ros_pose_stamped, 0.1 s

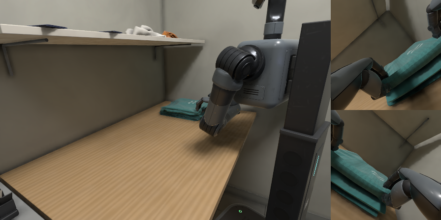R 534 -299 875, 53 18 -83, 79 25 56, 6, tips 15 38 122, 25 59 125, 6 62 125, -14 61 123. L 472 -103 872, 53 17 -83, -79 -25 -56, 6, tips 17 -37 122, 25 -59 124, 6 -61 124, -14 -60 122. Base. Camera -261 826 1251, 73 -61 -31, -65 -76 -3
right_pose: {position: {x: 0.5343, y: -0.2993, z: 0.8750}, orientation: {x: 0.562, y: 0.774, z: 0.239, w: 0.167}}
right_gripper: {position: 0.0059}
right_thumb: {thumb_x: 0.0151, thumb_y: 0.0381, thumb_z: 0.1221}
right_index: {index_x: 0.0246, index_y: 0.0589, index_z: 0.1246}
right_middle: {middle_x: 0.0056, middle_y: 0.0620, middle_z: 0.1250}
right_ring: {ring_x: -0.0138, ring_y: 0.0606, ring_z: 0.1228}
left_pose: {position: {x: 0.4717, y: -0.1029, z: 0.8721}, orientation: {x: -0.773, y: 0.564, z: -0.169, w: 0.236}}
left_gripper: {position: 0.0064}
left_thumb: {thumb_x: 0.0171, thumb_y: -0.0372, thumb_z: 0.1221}
left_index: {index_x: 0.0246, index_y: -0.0594, index_z: 0.1245}
left_middle: {middle_x: 0.0056, middle_y: -0.0608, middle_z: 0.1242}
left_ring: {ring_x: -0.0137, ring_y: -0.0602, ring_z: 0.1223}
base: {forward: 0.0000, left: 0.0000, turn_left: 0.000}

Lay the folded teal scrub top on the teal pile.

right_pose: {position: {x: 0.5341, y: -0.2994, z: 0.8751}, orientation: {x: 0.562, y: 0.774, z: 0.239, w: 0.167}}
right_gripper: {position: 0.0481}
right_thumb: {thumb_x: 0.0171, thumb_y: 0.0116, thumb_z: 0.1233}
right_index: {index_x: 0.0266, index_y: 0.0802, index_z: 0.1246}
right_middle: {middle_x: 0.0056, middle_y: 0.0797, middle_z: 0.1246}
right_ring: {ring_x: -0.0153, ring_y: 0.0759, ring_z: 0.1213}
left_pose: {position: {x: 0.4715, y: -0.1029, z: 0.8722}, orientation: {x: -0.773, y: 0.564, z: -0.168, w: 0.236}}
left_gripper: {position: 0.0476}
left_thumb: {thumb_x: 0.0172, thumb_y: -0.0113, thumb_z: 0.1234}
left_index: {index_x: 0.0267, index_y: -0.0808, index_z: 0.1246}
left_middle: {middle_x: 0.0056, middle_y: -0.0777, middle_z: 0.1244}
left_ring: {ring_x: -0.0152, ring_y: -0.0775, ring_z: 0.1213}
